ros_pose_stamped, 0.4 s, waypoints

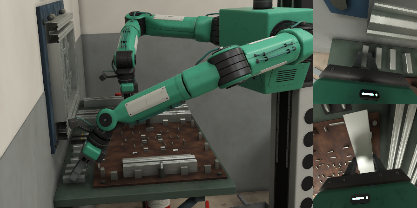R 536 -214 77, -1 -1 -100, -27 -96 1, 50. L 848 166 16, 54 -22 -81, -36 -93 1, 18. Base. Camera 1105 1434 563, -37 -89 -26, -92 40 -4
right_pose: {position: {x: 0.5361, y: -0.2140, z: 0.0766}, orientation: {x: 0.991, y: -0.136, z: -0.004, w: 0.004}}
right_gripper: {position: 0.0504}
left_pose: {position: {x: 0.8484, y: 0.1656, z: 0.0163}, orientation: {x: 0.936, y: -0.173, z: 0.301, w: 0.060}}
left_gripper: {position: 0.0177}
base: {forward: 0.0000, left: 0.0000, turn_left: 0.000}

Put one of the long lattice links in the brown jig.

right_pose: {position: {x: 0.5445, y: -0.0628, z: 0.0769}, orientation: {x: 0.989, y: -0.145, z: -0.002, w: 0.000}}
right_gripper: {position: 0.0401}
left_pose: {position: {x: 0.8484, y: 0.1661, z: 0.0159}, orientation: {x: 0.936, y: -0.173, z: 0.302, w: 0.060}}
left_gripper: {position: 0.0096}
base: {forward: -0.0001, left: 0.0000, turn_left: 0.000}
